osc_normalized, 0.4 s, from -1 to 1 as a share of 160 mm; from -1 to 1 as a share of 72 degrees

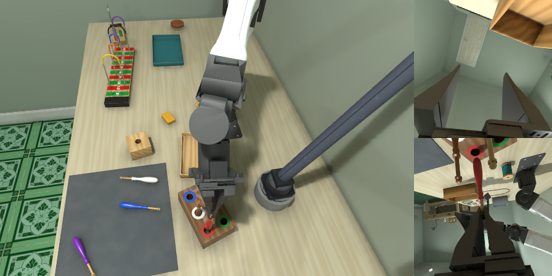R 199 75 151, 10 77 -63, -99 10 -4, 7. L 352 298 126, 96 -11 -24, 8 99 -14, 75. Camera 270 249 634, -16 -58 -80, -98 19 6

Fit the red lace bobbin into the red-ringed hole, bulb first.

[0.012, 0.005, -0.007, 0.005, -0.001, 0.002, 1.00, 0.000, 0.000, 0.000, 0.000, 0.000, 0.000, -1.00]
